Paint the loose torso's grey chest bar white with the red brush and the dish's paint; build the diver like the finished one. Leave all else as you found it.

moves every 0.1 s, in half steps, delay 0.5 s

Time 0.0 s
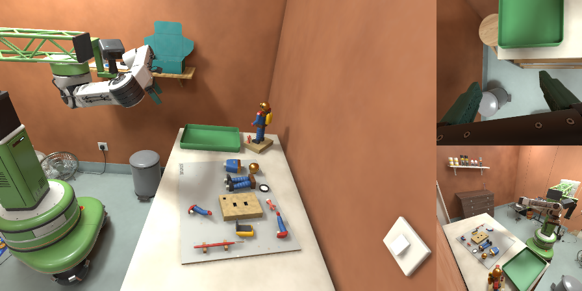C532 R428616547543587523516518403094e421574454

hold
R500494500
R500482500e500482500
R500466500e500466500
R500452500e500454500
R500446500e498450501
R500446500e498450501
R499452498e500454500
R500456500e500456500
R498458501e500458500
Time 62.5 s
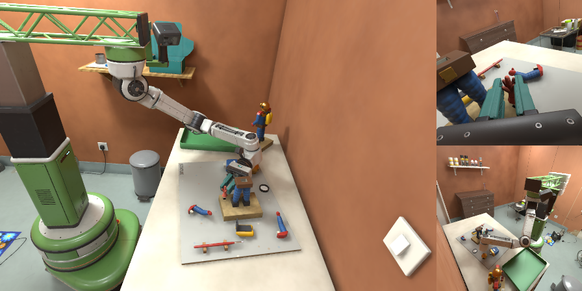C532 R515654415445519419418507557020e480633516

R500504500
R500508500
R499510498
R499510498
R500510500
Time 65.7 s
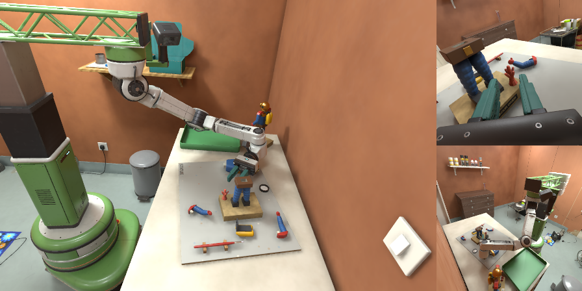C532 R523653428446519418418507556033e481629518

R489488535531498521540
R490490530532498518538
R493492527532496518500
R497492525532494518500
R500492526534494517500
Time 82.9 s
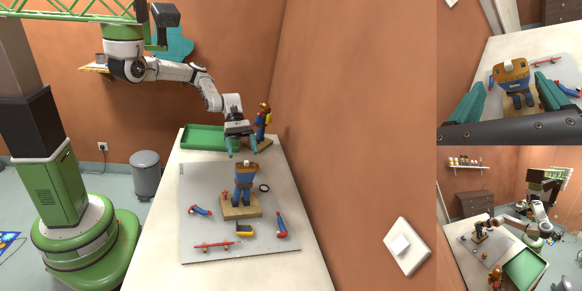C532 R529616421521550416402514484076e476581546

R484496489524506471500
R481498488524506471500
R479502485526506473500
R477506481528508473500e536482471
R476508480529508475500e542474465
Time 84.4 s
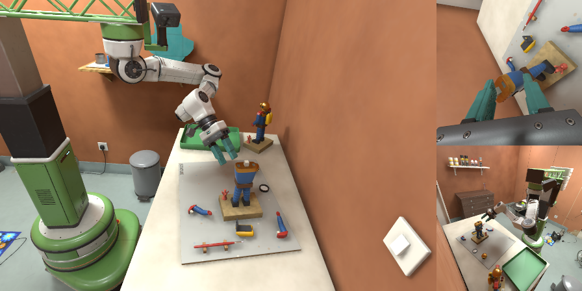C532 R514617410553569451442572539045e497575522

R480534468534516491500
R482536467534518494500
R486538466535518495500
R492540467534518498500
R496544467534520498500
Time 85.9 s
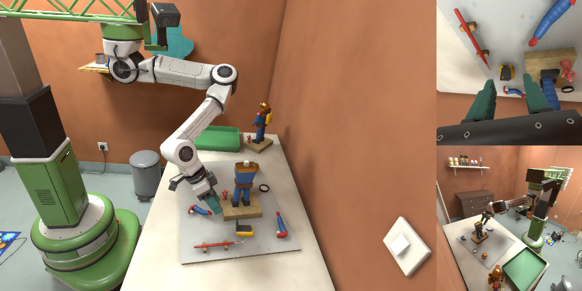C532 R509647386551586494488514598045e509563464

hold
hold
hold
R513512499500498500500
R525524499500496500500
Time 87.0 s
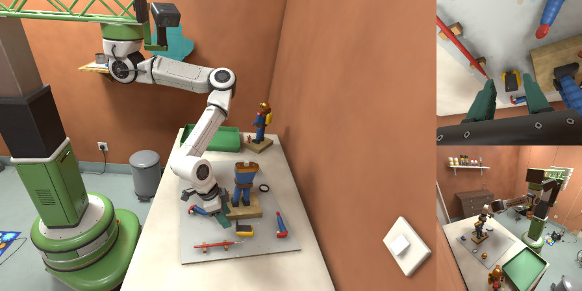C532 R517657382547588501498500600045e507565456

R500500500
R500500500499500498460
R500500500499500498460
R498500501500500500460
hold
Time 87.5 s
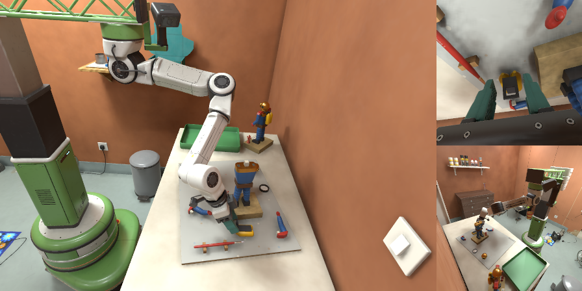C532 R523663382547588501498500600045e507569456

R500498500
R500498500500500500464
hold
hold
hold
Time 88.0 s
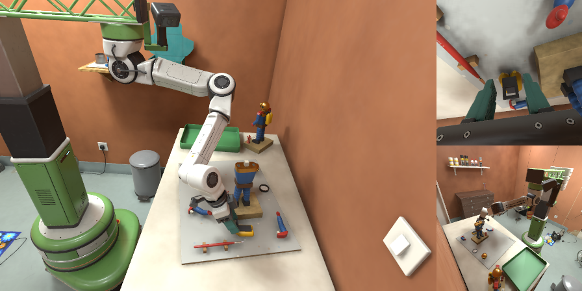C532 R523663382547588501498500600045e507569456

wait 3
R498472501498496504500
R496446500493492507500
R493440500487484513500
R488454500482480520500
R484462500480476524500
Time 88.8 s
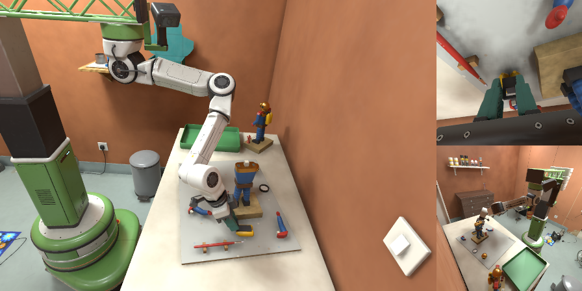C532 R523663382547588501498500600024e507569456

R481466500479476522500
R480468498480476521500
R484466500480474521500
R486462504479474522500
R490458506478474521500
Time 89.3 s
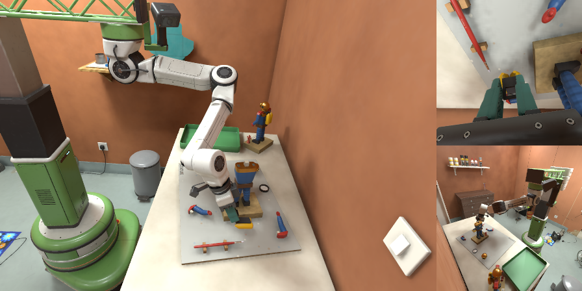C532 R522652383537593496485510598024e508563462

R494454506479476520500
R498452508479476520500
R499450510478474521500
R501448513478474521500
R503448512479474520500
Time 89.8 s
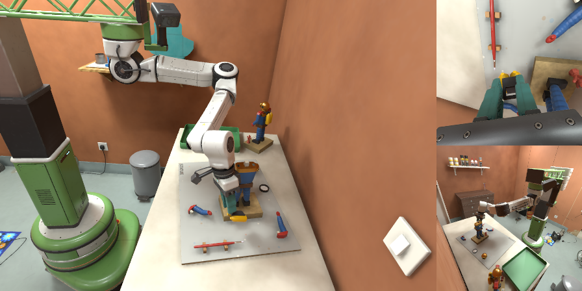C532 R517641383518597483457523587024e510563477

R506448513478474518500
R507448515478474518500
R509448518476474519500
R511450519476476519500
R511450519476476519500
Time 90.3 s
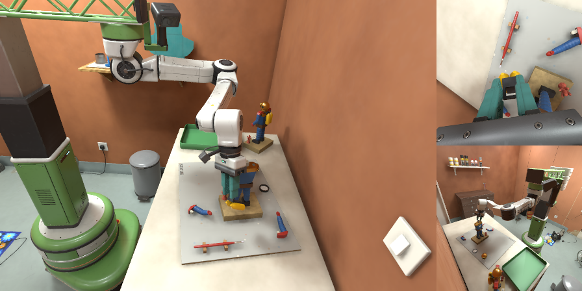C532 R517629386507595469436528572024e509563488

R514452519478474518500
R515454521478474518500
R516456523475474517500
R516458523475474517500
R517462525475474517500
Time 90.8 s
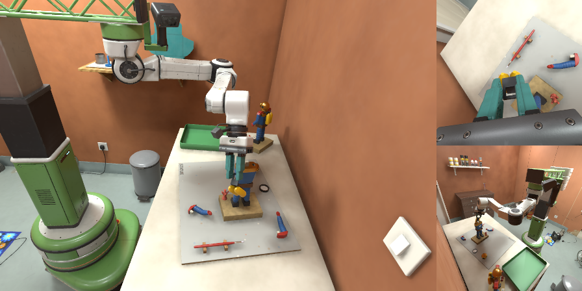C532 R519616390500587451417528549024e506565503

R520464525474474516500
R520468530476474515500
R520472530476476515500
R520478530474476516500
R520484530473474514500
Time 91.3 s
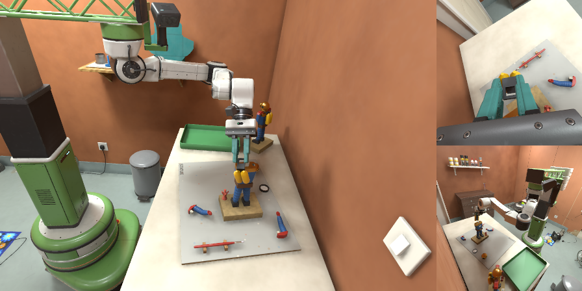C532 R524604396501573432404519519024e499571519

R516498526475476513500
R511514519477478512500
R506536510486486508500
R502550503495494503500
R500554500
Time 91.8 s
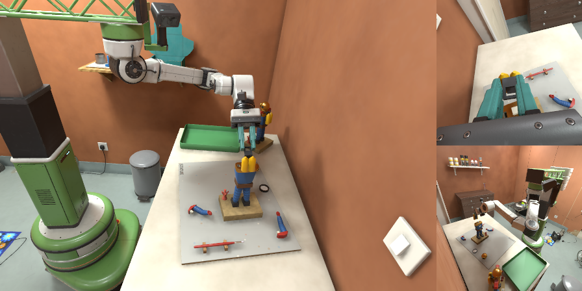C532 R530597404510557418400507493024e490583529

R497548499
R499530498
R500514500
hold
hold
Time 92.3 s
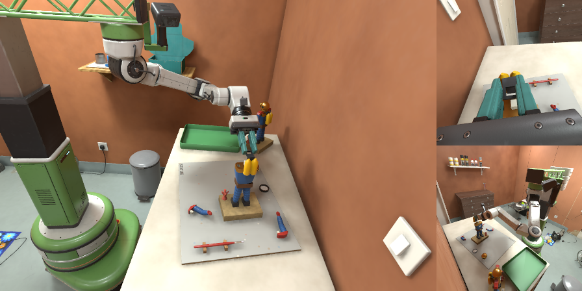C532 R531606407516548414402500482024e482596532

hold
R500500500
R499502503497500499500
R499504505
R498504508497500499500
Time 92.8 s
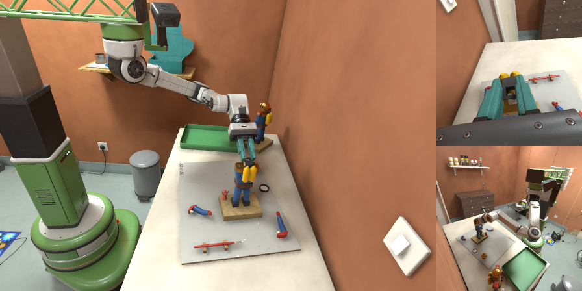C532 R531611407516549414402500482024e481599531

hold
R499504503
hold
R500504500
R500504500
R500504500
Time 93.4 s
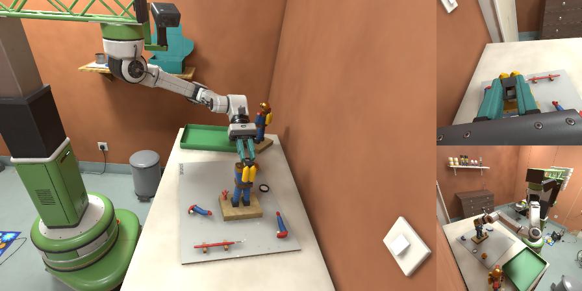C532 R531612408516547413402500482024e479600532

R498506501
R497508499
R499510498
R500510500
R500508500
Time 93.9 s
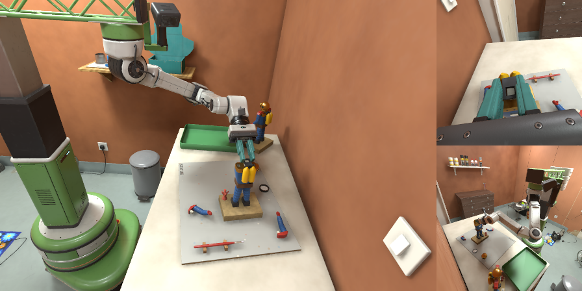C532 R531613408516547413402500482024e479601532

hold
hold
hold
R500498500500500500510
hold
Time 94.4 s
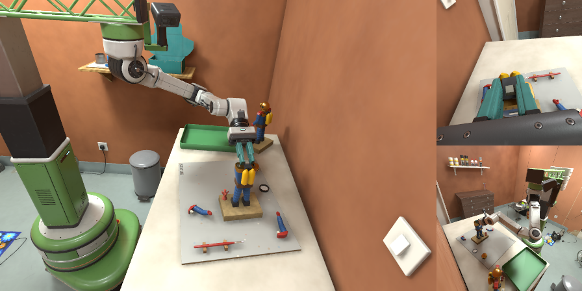C532 R531615408516547413402500482024e478602532

hold
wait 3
R496494509
R494484525
R493474539
R493472542e482474536
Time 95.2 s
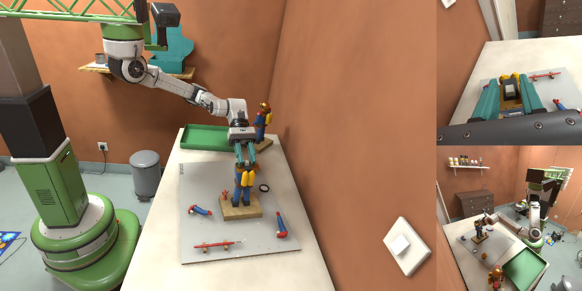C532 R531615408516547413402500482034e478602532

R492478533e485478530
R495488519e492486517
hold
R500498500
R500498500
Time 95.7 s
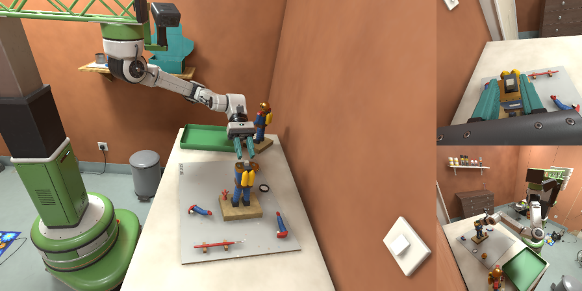C532 R530612414516547413402500482034e476600536

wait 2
R526502512502500503506
R551506523506500506500
R564512520515502512500
R562518509523504519500
R563522499529504520500
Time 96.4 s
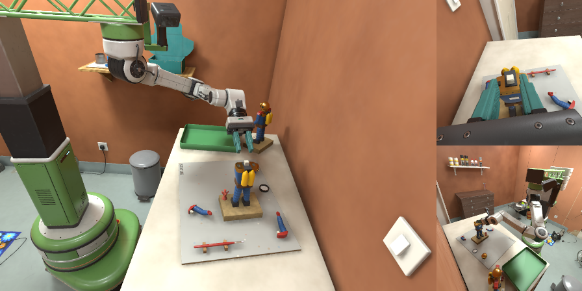C532 R529609418516547413402500482034e474597540

R563526492530502519500
R561532481532500518500
R560536475533500515500
R557544467534500514500
R554550462533498512500
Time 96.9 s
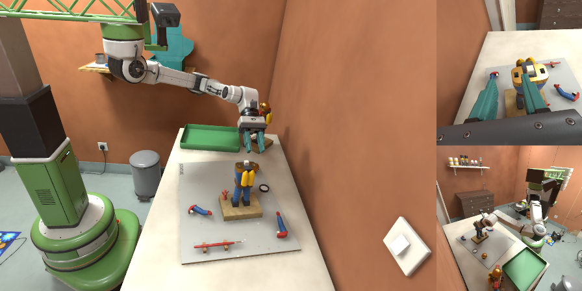C532 R541612421510557418402493483040e482588537

R547556457534496510500
R543562455536496509500
R536570452536496506500
R528576450537494503500
R515584451535494500500
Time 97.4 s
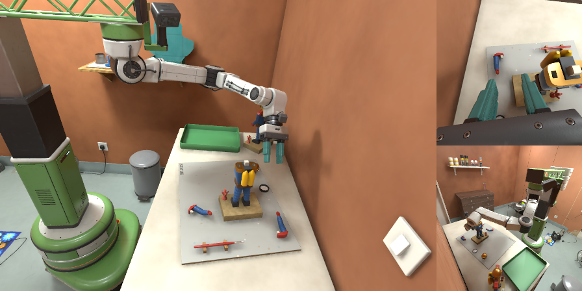C532 R557621416498578438403483481040e500574516

R504586453534494498500
R497574464528496497500
R496552474520496495500
R495532489512498497500
R497516495
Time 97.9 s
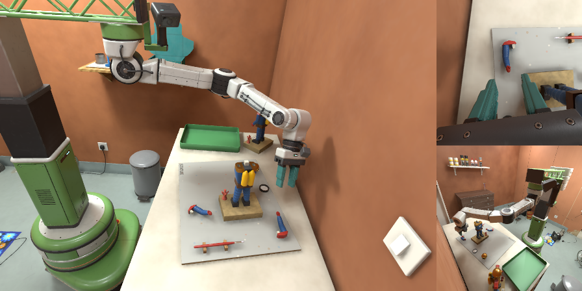C532 R568638404493593465406482472040e509571482

hold
hold
R500500500
hold
hold
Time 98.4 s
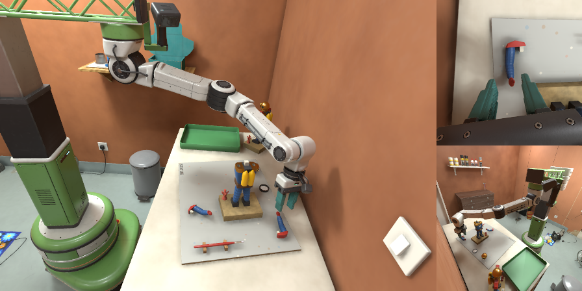C532 R567654395496599485406491466040e506576458

R497516502
R495536503
R494546506
R491544505
R494536506
R496528505
R497514502
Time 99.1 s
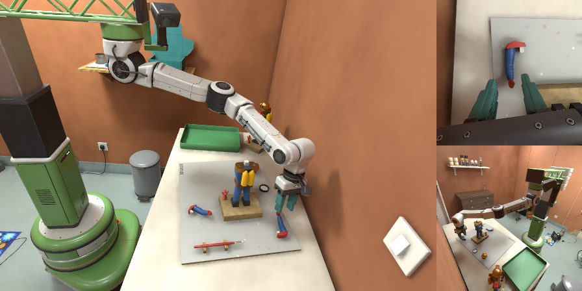C532 R567656395496599486406491466040e506577457

R498504501
R500500500
R500500500500500500460
hold
hold
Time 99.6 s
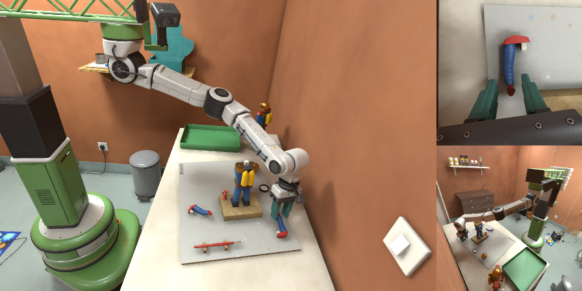C532 R566666396496599486406491466040e504582456

hold
hold
hold
hold
hold
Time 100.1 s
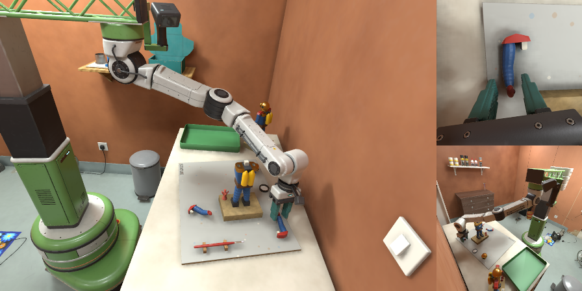C532 R566667396496599486406491466040e504583456

hold
hold
R499472498495500499500
R499446498489500497500
R499432503479500496500
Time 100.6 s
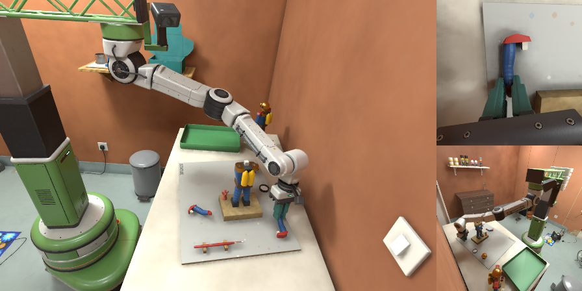C532 R566667396496599486406491466014e504583456

R493438504469502495500
R490440511464502494500
R487442517464502494500
R485446521464502494500
R481448526464502494500
R478450530464502494500
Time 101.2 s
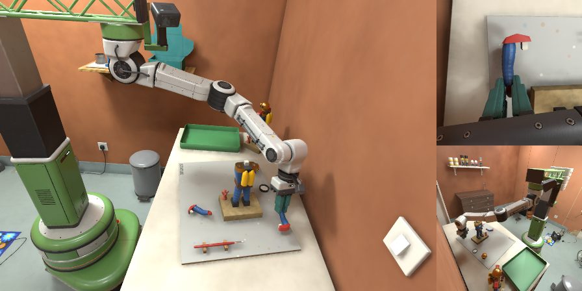C532 R565657396498597476406490467014e507578467

R478452532464502494500
R475458536464502494500
R474462537464502494500
R474466537464504494500
R472468536464504494500
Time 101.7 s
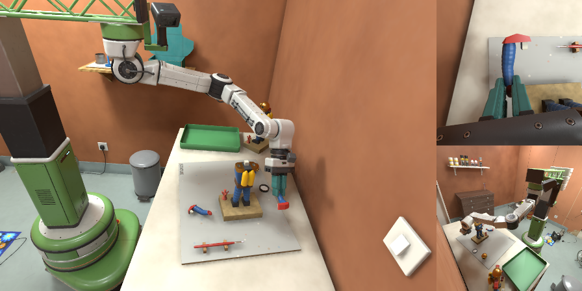C532 R561642402503584446405486473014e506579496

R472470536465502493500
R473474533465502493500
R474478530464502494500
R476482526464504494500
R479486522464504494500
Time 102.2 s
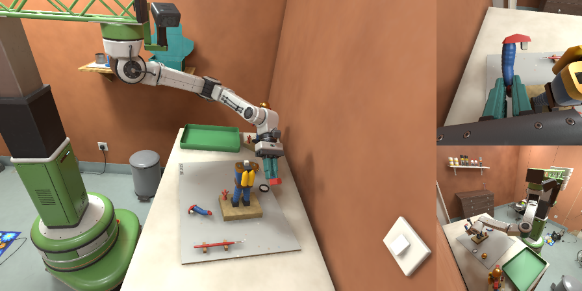C532 R554631412506559420403483481014e492591522

R481490519465502493500
R484494512464502491500
R486498504463502492500
R490506495464502494500
R492510486468502494500
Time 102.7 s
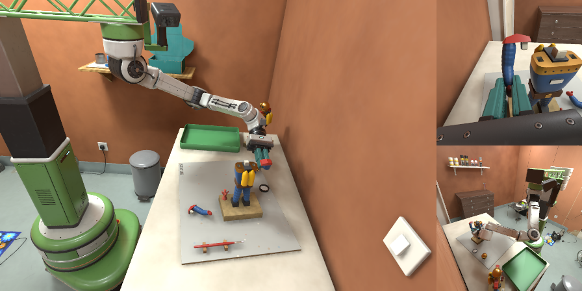C532 R548626420507533406402484487014e479605529

R495518477478502495500
R499524472487502498500
R502518480
R501510490
hold
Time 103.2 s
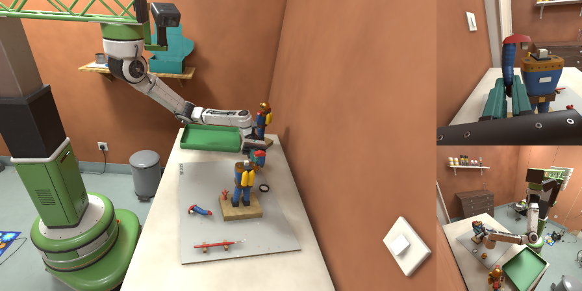C532 R545626421507501400401487493014e466623522

hold
hold
hold
R497500499
R496502498500498500500
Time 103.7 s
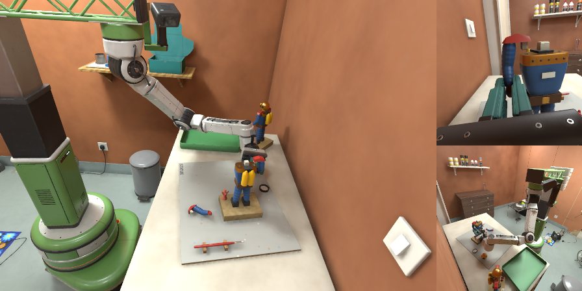C532 R545630417505492400401488496014e465629514

R496504498
R495504499
R497504499
R497504499
R500504500
R500504500
hold
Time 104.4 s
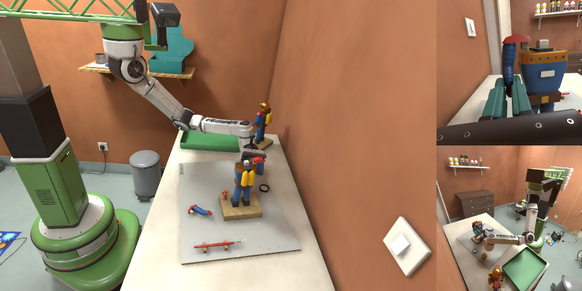C532 R544631416506493400401488495014e464629514

R499504498
R500506500
R500510500
R500510500
R500510500
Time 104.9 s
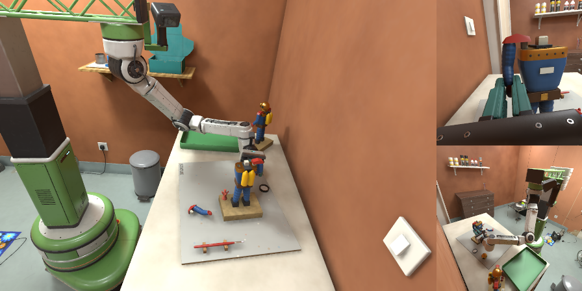C532 R544632416506493400401488495014e464630514

R500506500
hold
hold
R498500501500500500510
R498500501500500500508
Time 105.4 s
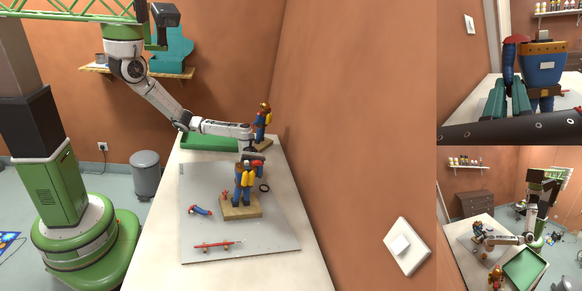C532 R544634416506493400401488495014e464631513

hold
hold
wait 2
R500500507
R498500520
R497498537
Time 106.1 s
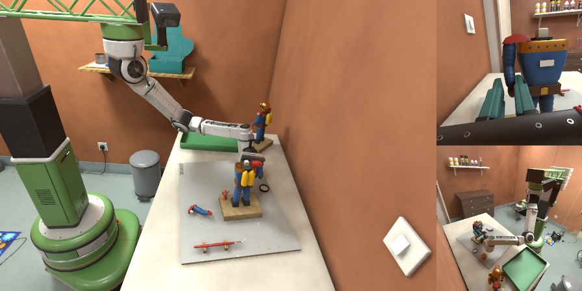C532 R544635416506492400401488495024e464631513

R497496549
R496498551
R497498542
R498498527
R499498514
